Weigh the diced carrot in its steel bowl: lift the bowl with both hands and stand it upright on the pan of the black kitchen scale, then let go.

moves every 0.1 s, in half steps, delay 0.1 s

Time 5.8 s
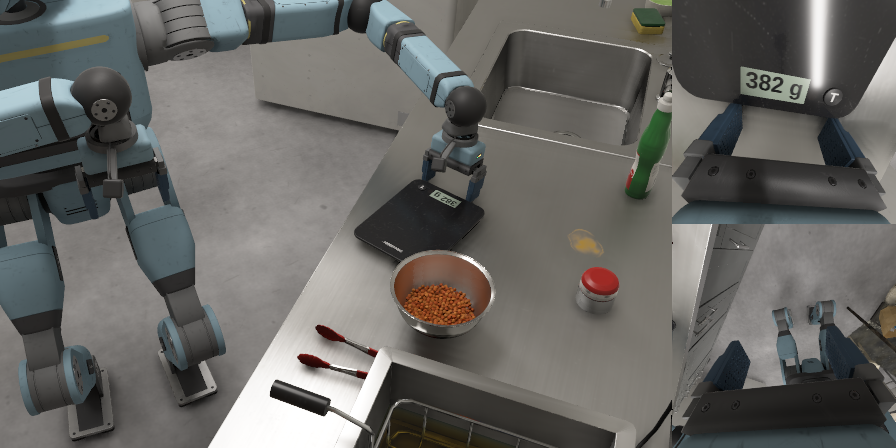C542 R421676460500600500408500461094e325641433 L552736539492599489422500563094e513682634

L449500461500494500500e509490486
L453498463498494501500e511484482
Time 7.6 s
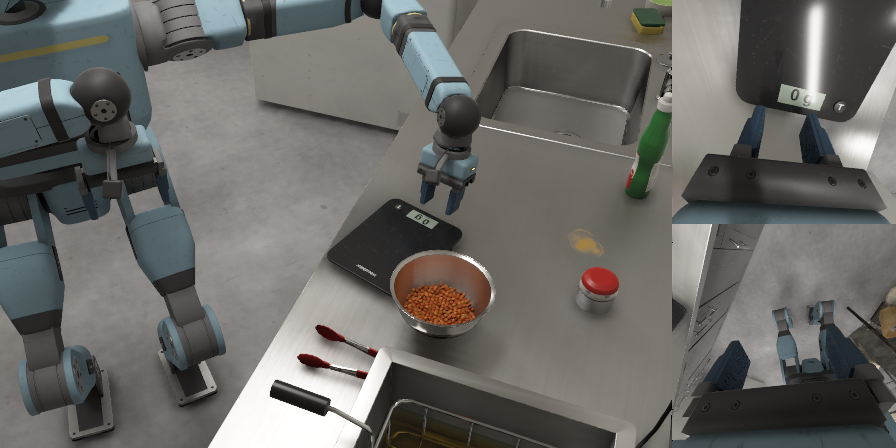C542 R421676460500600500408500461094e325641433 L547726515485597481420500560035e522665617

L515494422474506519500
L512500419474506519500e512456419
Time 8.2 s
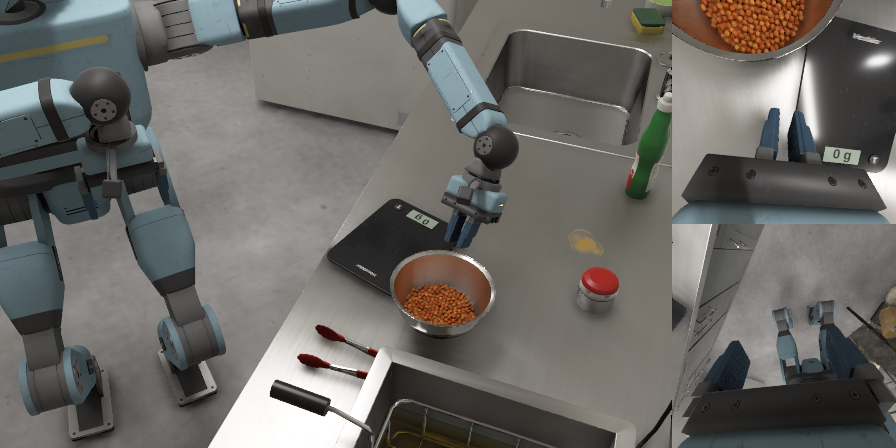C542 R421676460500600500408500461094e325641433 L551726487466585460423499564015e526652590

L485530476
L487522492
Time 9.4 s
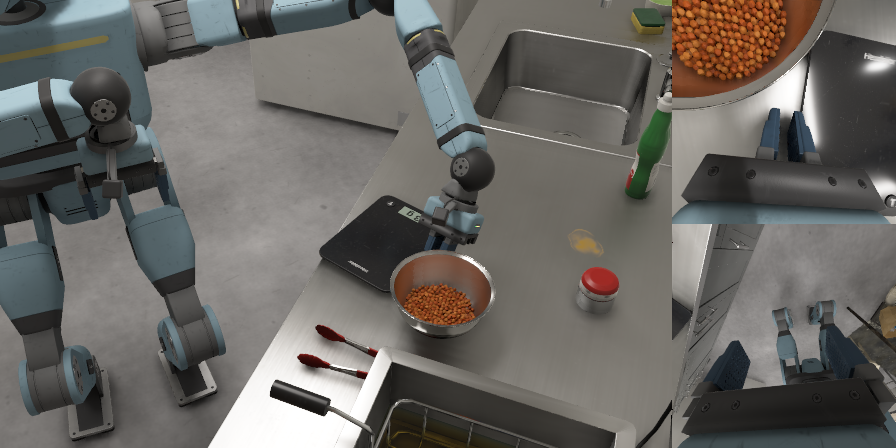C542 R421676460500600500408500461094e325641433 L541734485466584458423501564014e526650589

hold
L498500501
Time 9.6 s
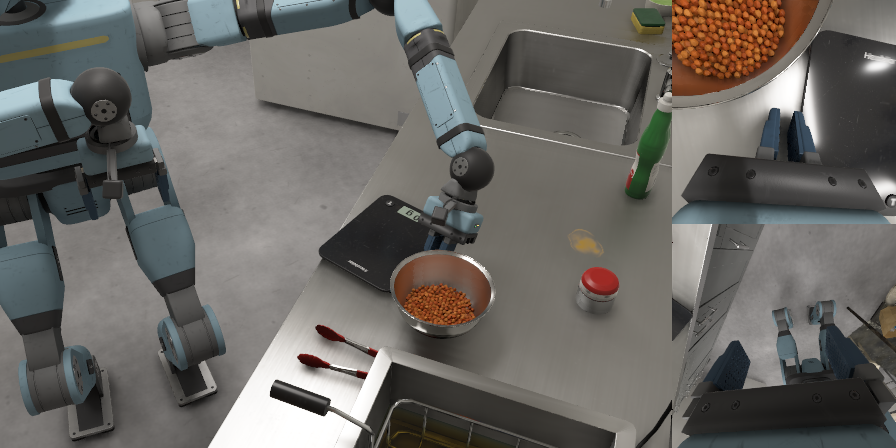C542 R421676460500600500408500461094e325641433 L541734485466584458423500564014e526650589

R503500500
R513502498501502494500 L504492502
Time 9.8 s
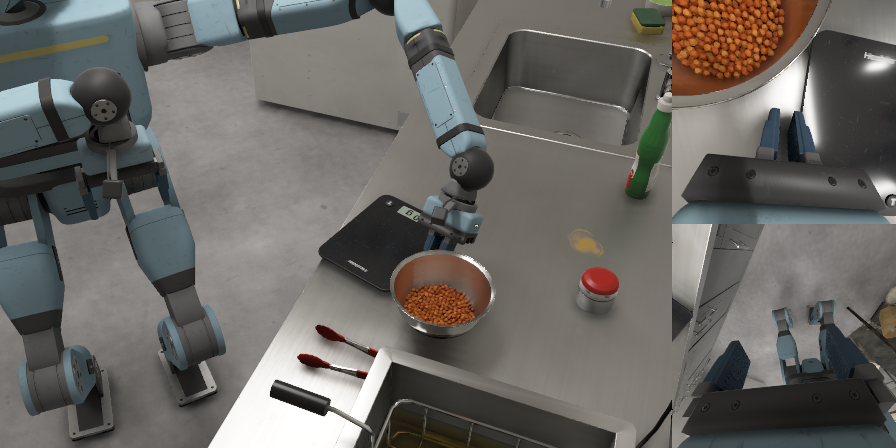C542 R421676460500600500408500461094e325641433 L541734485466584458423500564014e526650589

R528506497502502489500 L508480504
R548514494504504482500 L514464505
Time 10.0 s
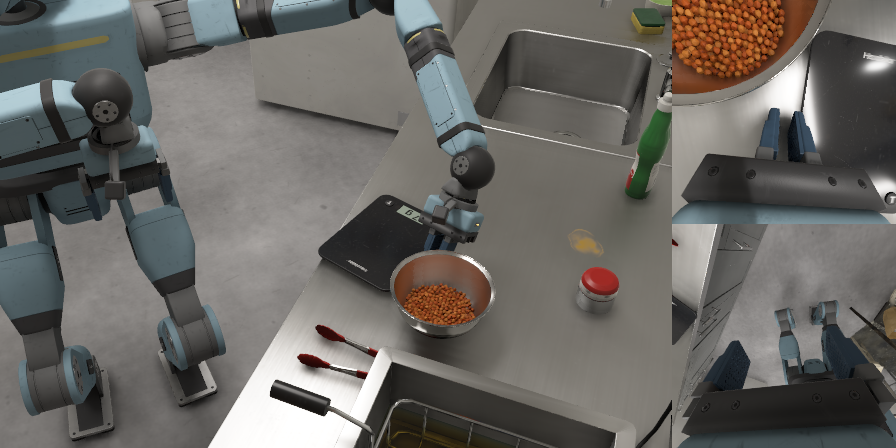C542 R423676460503600501407503462094e326642433 L542733486466584458423500564015e526650589

R568520492505508474500 L516452505500498500500
R577524490506508468500 L516446501501494502500
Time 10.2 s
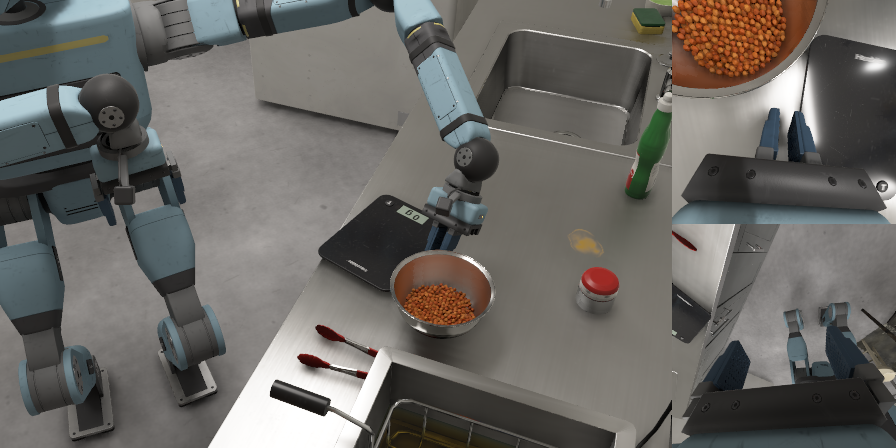C542 R429678459511599502407511464094e328644433 L543728486466584458423500564015e526650591

R576524491508508467500 L514444495501490502500
R573526491508508464500 L513446490501484502500
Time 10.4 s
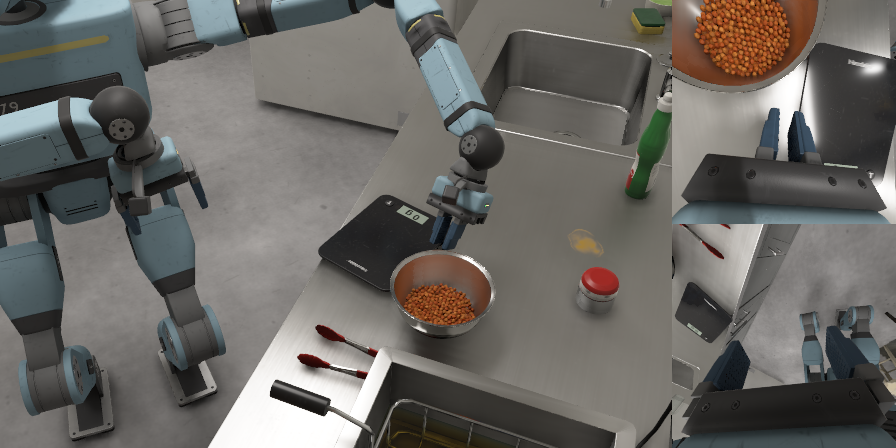C542 R438680458523597504408523467094e330648433 L545722486466584457421500561015e525648593

R570528490508508464487 L512450486503480500509
R570528490508510464500 L513452480503476500500
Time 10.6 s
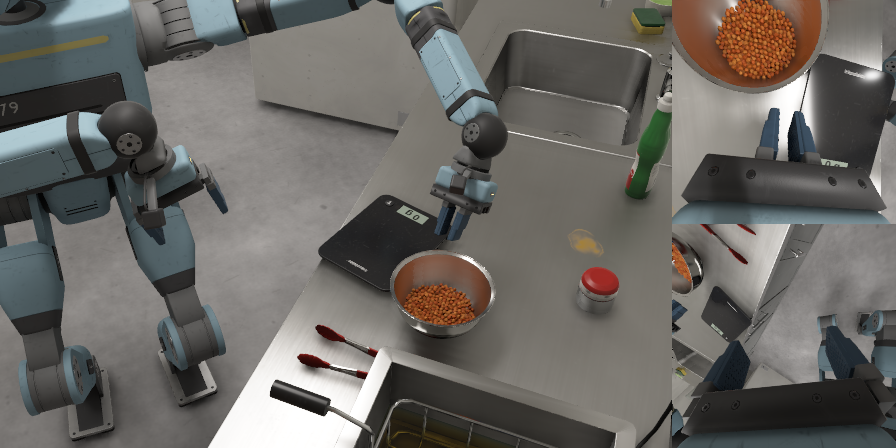C542 R448684457539592507412539472094e333656433 L547715485470584455416499554017e525646594

R568528492508510464474 L513456473501472502515
R566530491507508465500 L513462468503472500500
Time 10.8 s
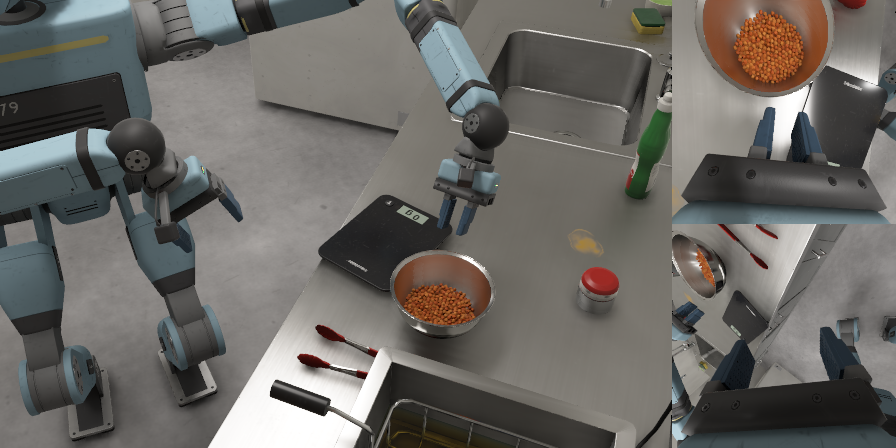C542 R454687456548587508416548476071e334659433 L548711483473584453412498547032e524644594

R566530491507508465487 L516468461504470502509
R566530491508510464500 L517476455504468502500
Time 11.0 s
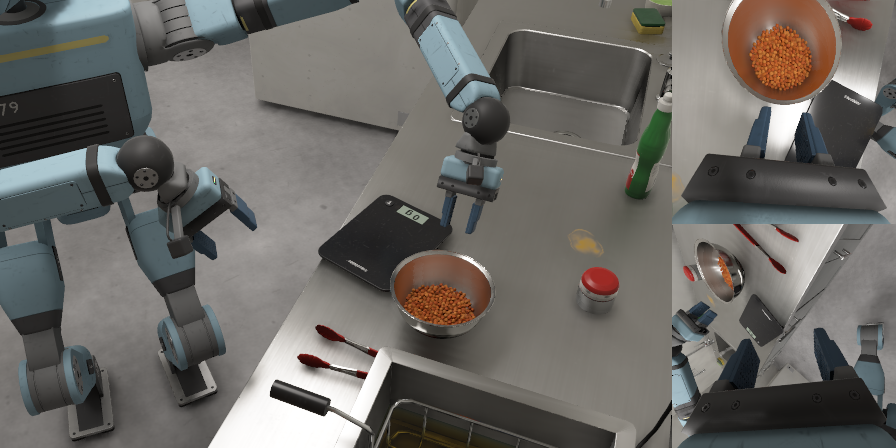C542 R461690455559581508422559480058e336664434 L549707479478585452407497537041e524641591

R567532490508510464487 L519484451503470500509
R567532490508508464500 L519492449503472500500e490468443
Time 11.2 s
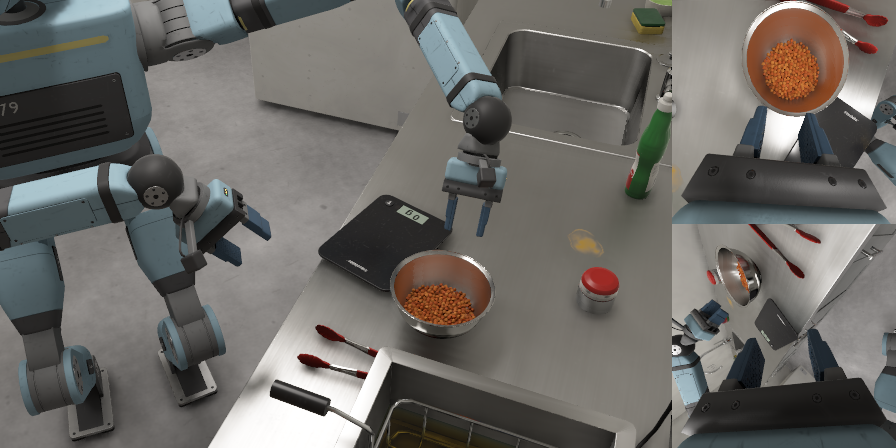C542 R468693454569572509430570485045e338670435 L551704474484586451403496525050e523637587

R570534490508508464500 L521500447503472500500e490472436
R570536488507510465500 L521510445501474502500e490484433
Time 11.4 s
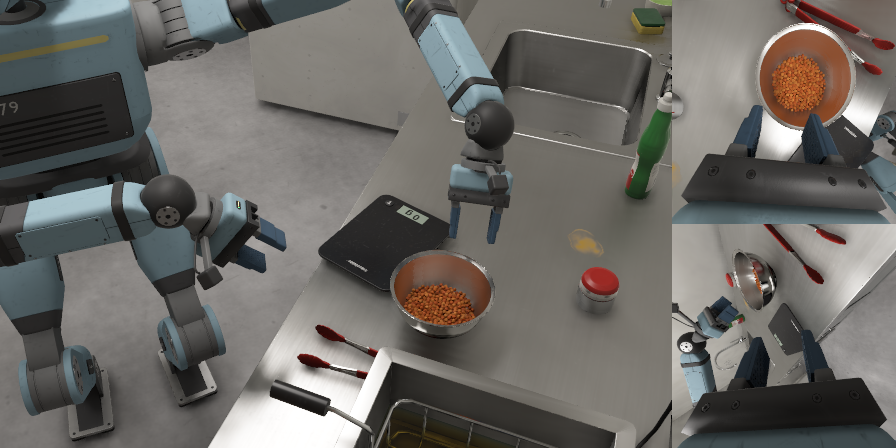C542 R476697453578562509439579489042e340677437 L553704468489586450401495515050e522634580

R572538489507510465500 L523518443501478502500
R567536490506508468500 L523522451500486500500
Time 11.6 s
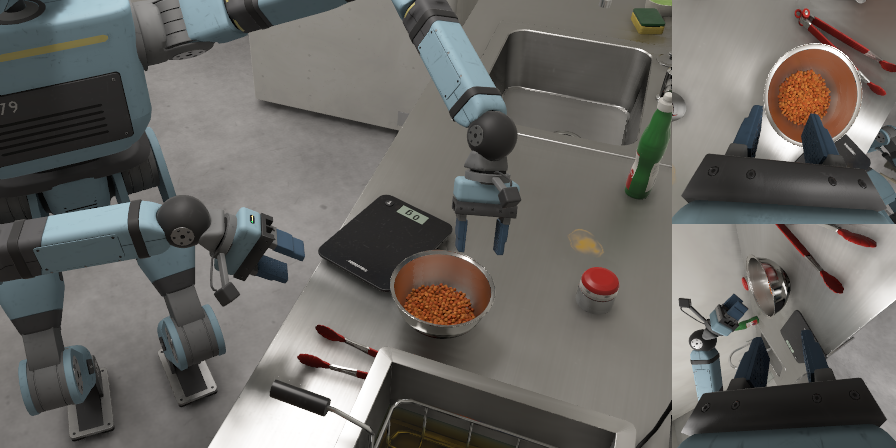C542 R484701452586551507450586493042e344683440 L556705462493586450400494505050e521632573

R560532490505506474500 L517524460500494500500
R542522493503506483500 L511520474
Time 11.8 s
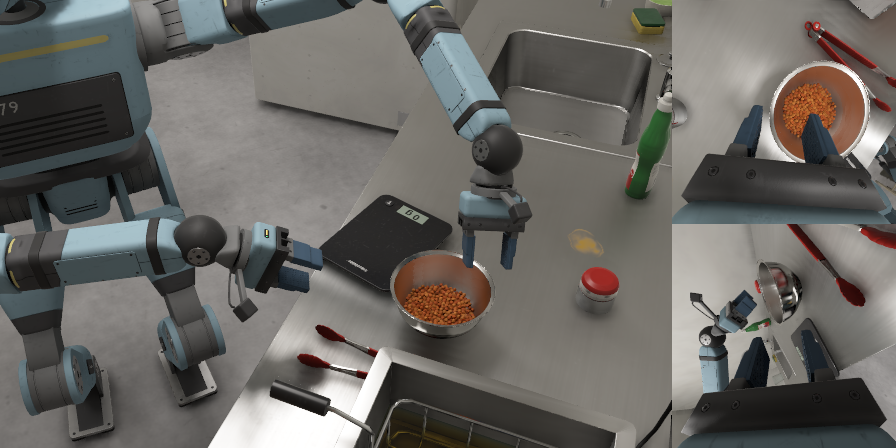C542 R491705451591541506459591496042e348690444 L558708456495586450400494501050e520633566

R525512497502504489500 L507512485
R509504498 L504504495
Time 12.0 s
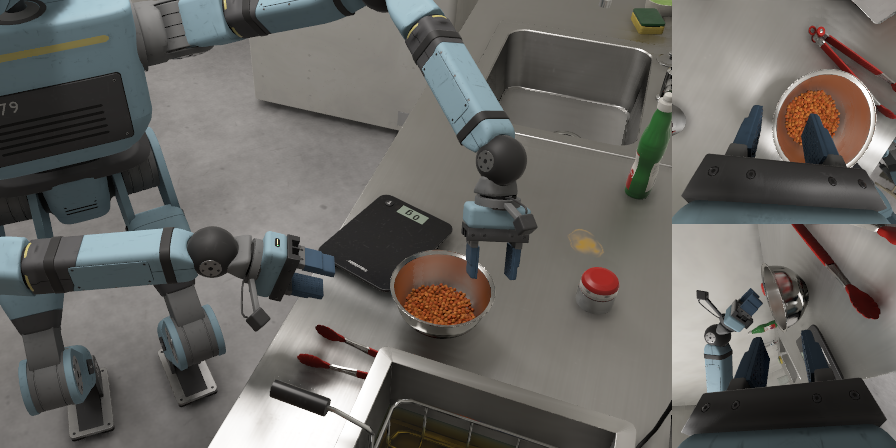C542 R495707450593536505464593498042e352693447 L559710454495587450400494500050e520635562

R502502499
hold
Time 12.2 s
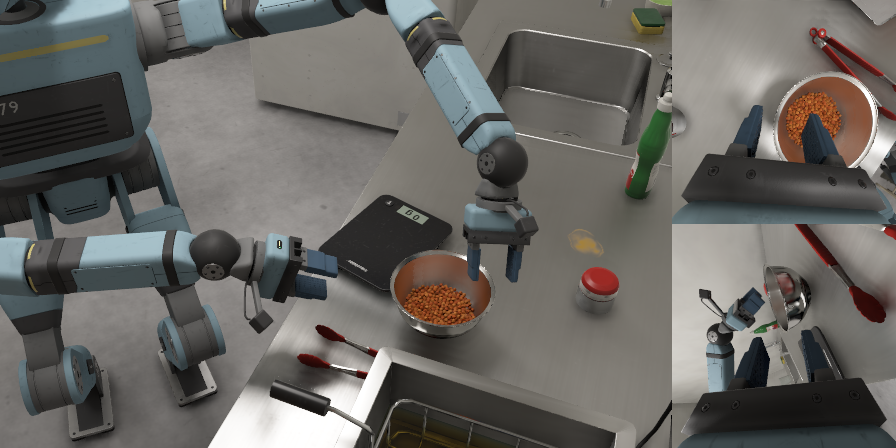C542 R496707450594534505466594498042e353694448 L560710453495586450400494500050e520636560

hold
L502510499
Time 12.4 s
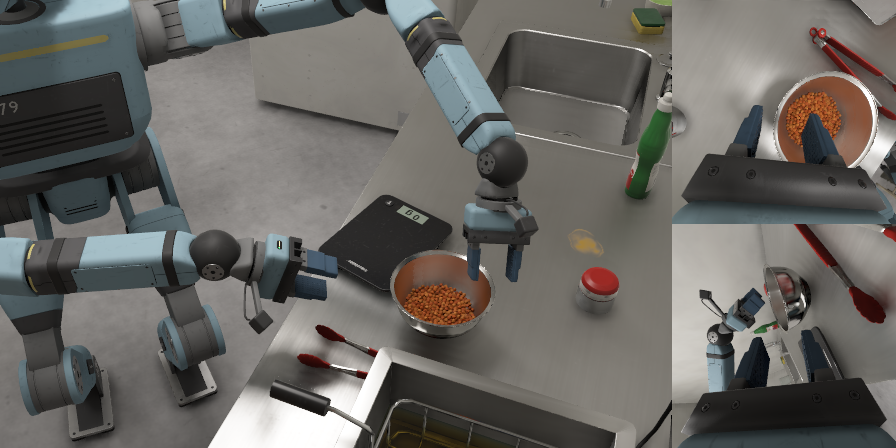C542 R496707450594534504466594498042e353694448 L560710453495586450400494500050e520636561

L502522499
L501538502
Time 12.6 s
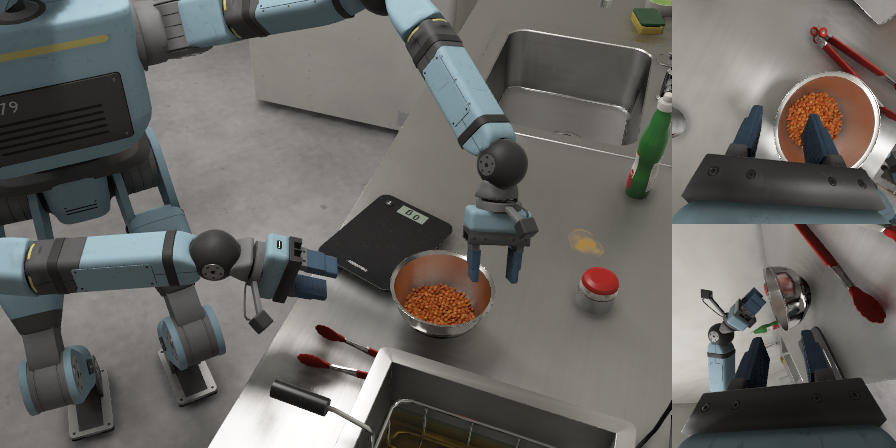C542 R496707450594534504466594498042e353694448 L560712453495586450400494500050e520636560

L501546502
L500542500
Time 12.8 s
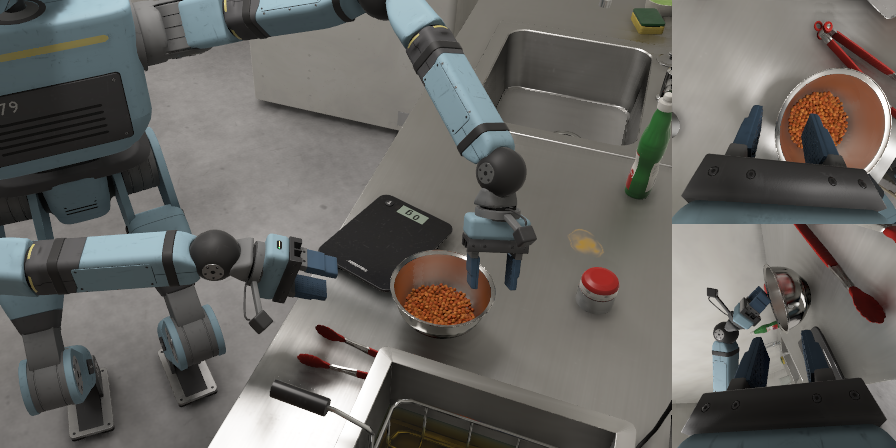C542 R496707450594534504466594498042e353694448 L560716453495586450400494500050e521638560

L502534499
L500524500
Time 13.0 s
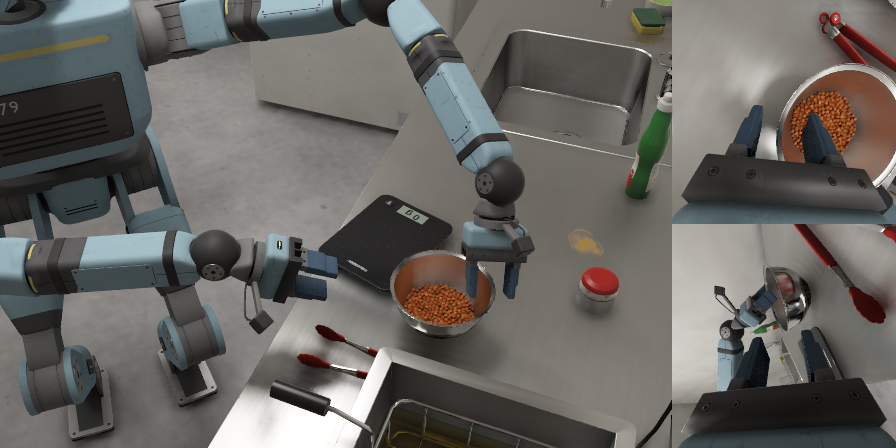C542 R496707450594534504466594498042e353694448 L560722453495586450400494500050e521642558

L500514500
L500506500
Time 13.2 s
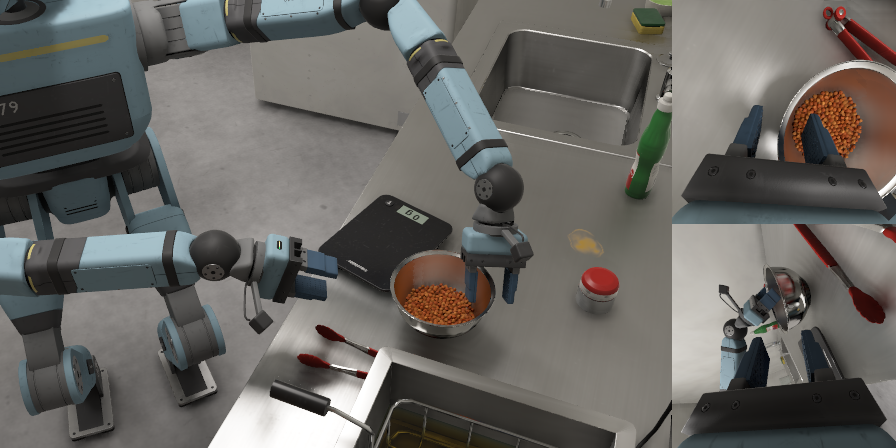C542 R496707450594534504466594498042e353694448 L560723453495586450400494500050e521642558

hold
L500500500500500500460
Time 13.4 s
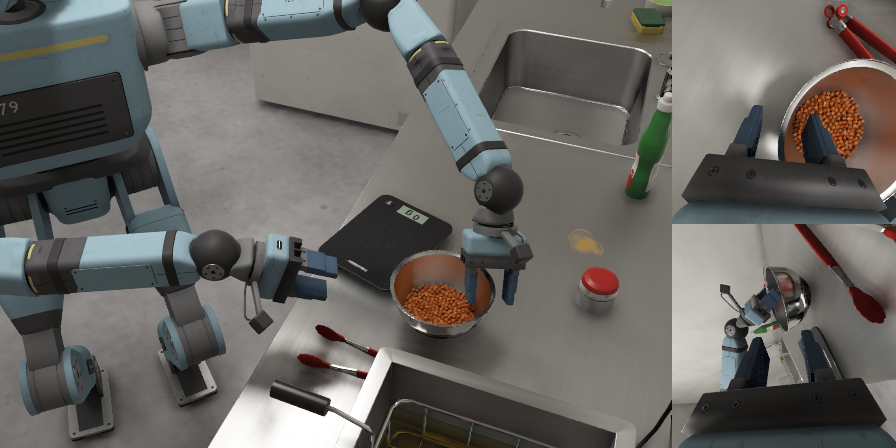C542 R496707450594534504466594498042e353694448 L560724453495586450400494500050e521643558

L500500500500500500460
L500500500500500500460
L500500500500500500460
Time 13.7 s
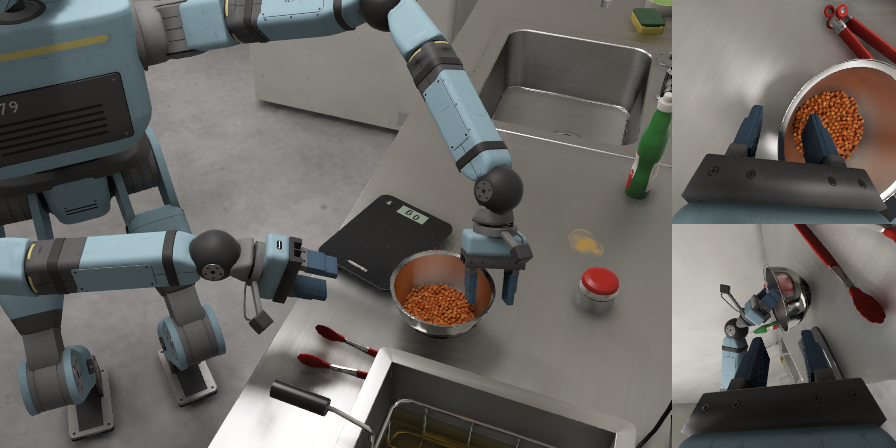C542 R496707450594534504466594498042e353694448 L560724453495586450400494500045e521643558

L500500500500500500477
hold
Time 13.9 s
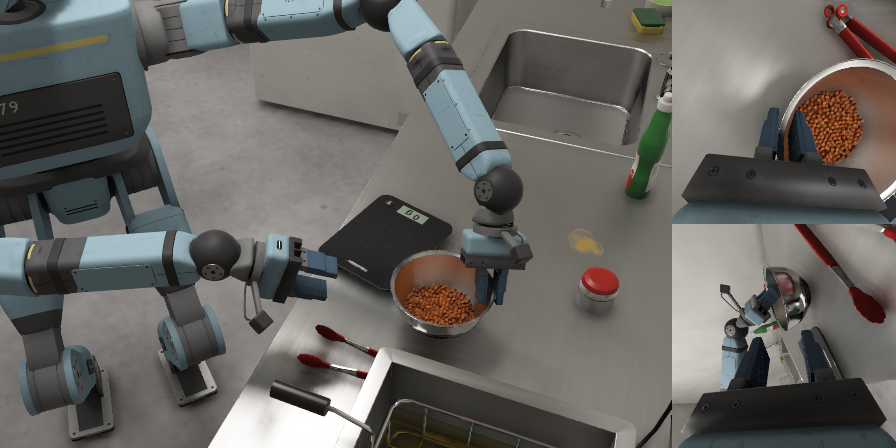C542 R496707450594534504466594498042e353694448 L560724453495586450400494500016e521643558

L500500500
L494502499
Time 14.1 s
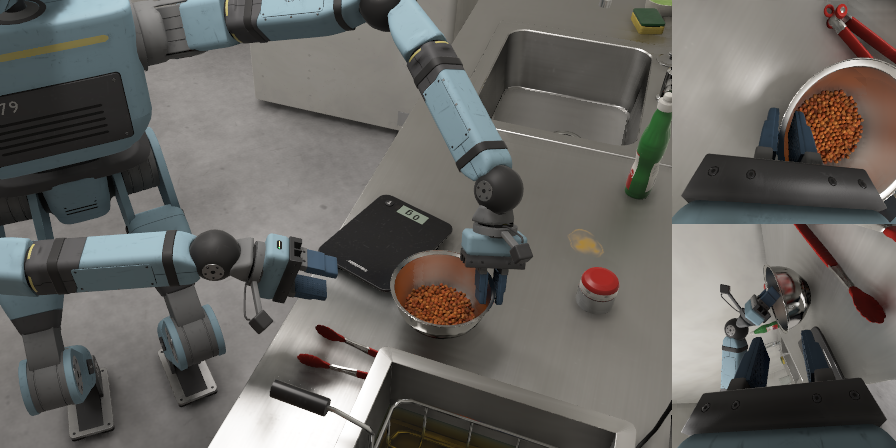C542 R496707450594534504466594498042e353694448 L560724453495586450400494501016e521643558

L488504497
L474504495
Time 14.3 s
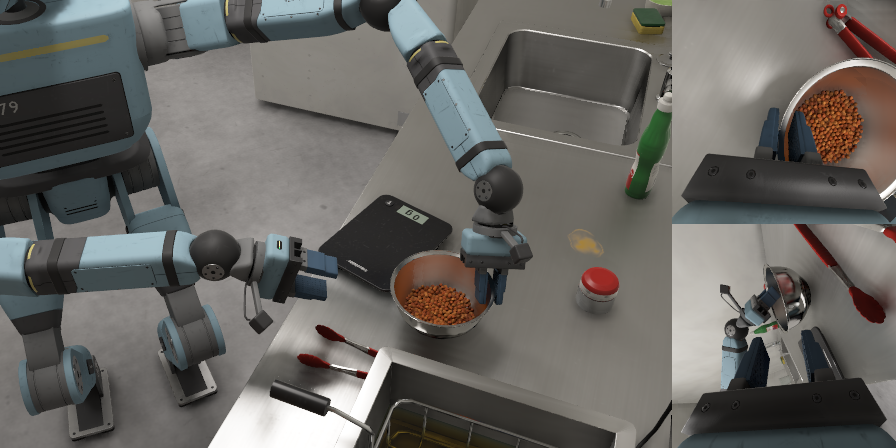C542 R496707450594534504466594498042e353694448 L560724453495586450400494500016e521643558

L461504491e492478493
L453504490
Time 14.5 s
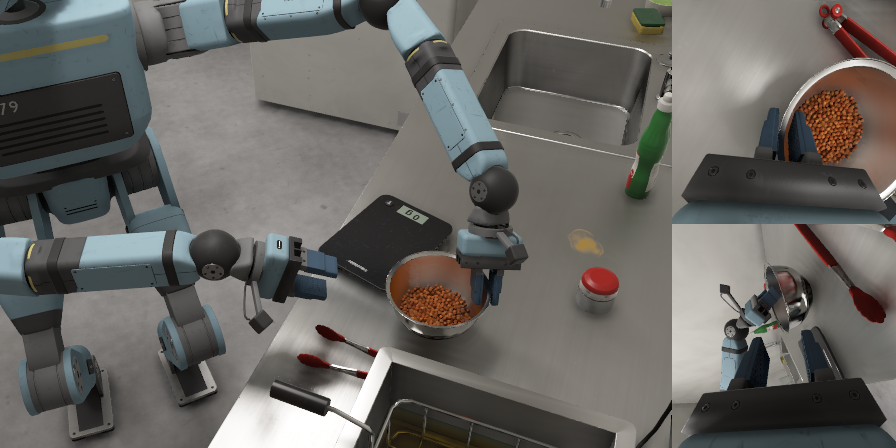C542 R496707450594534504466594498042e353694448 L557724453495586450400494500016e521642558

L452504488
L456504490
